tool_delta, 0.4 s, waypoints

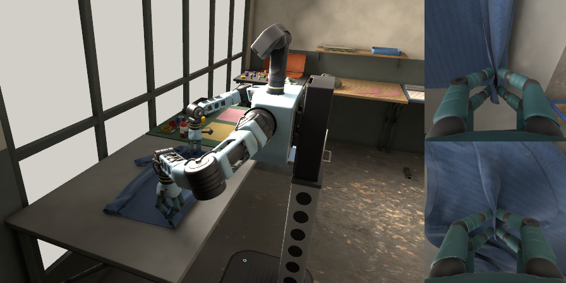R -70 723 1489, 0 100 -3, 14 -3 -99, 0, tips 19 -9 129, 19 7 129, -19 8 129, -19 -8 129. L -132 726 990, 7 100 -2, 94 -7 -33, 0, tips 19 9 129, 19 -8 129, -19 -9 129, -19 8 129. Base. Camera 1512, 1 40 91, 100 -3 0

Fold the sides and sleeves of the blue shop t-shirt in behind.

R496497499500500500500t500524485i500466474m500464473r500536472 L500495500499500501499t500476485i500535473m500536472r500465473 B500500500
